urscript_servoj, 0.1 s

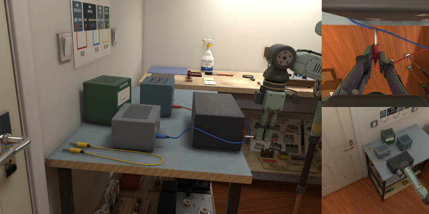R joints -72 101 76 89 -101 -101 0, 718 232 54, 5 -2 -100, -34 -94 0, 13. Torso joints 608. Base. Camera 1240 902 386, -25 -92 -31, -97 25 4
servoj([-1.2548, 1.7642, 1.3222, 1.5555, -1.7690, -1.7668, -0.0023])
rq_move(228)
set_torso([0.608])
set_base([0.000, 0.000, 0.0000])

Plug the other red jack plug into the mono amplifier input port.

servoj([-1.2463, 1.7648, 1.3244, 1.5468, -1.7670, -1.7664, -0.0105])
rq_move(255)
